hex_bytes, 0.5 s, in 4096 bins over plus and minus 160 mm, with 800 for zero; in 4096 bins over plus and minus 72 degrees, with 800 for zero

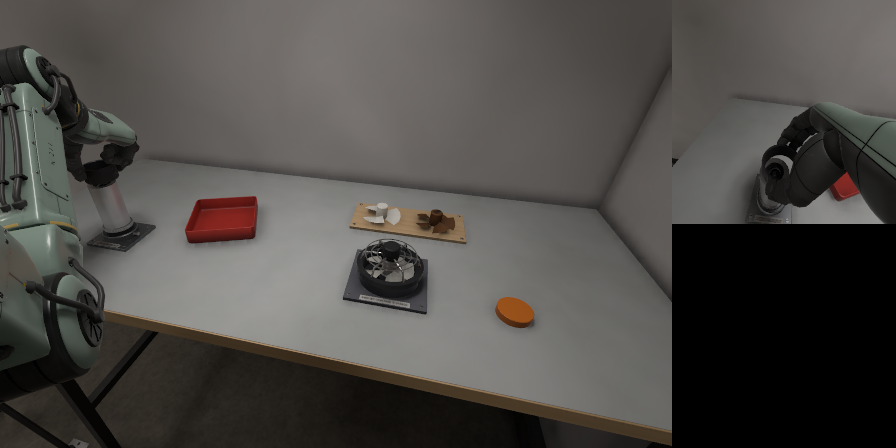R -475 277 637, -43 88 20, 43 0 90, 53, tips 20 20 149, 30 91 150, 8 91 150, -13 52 67. Base. Camera 1312, 1 54 84, 100 -1 0

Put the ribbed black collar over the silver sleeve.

7F07FE8F3800800800AB7800800800800800800800800800800800800800800800
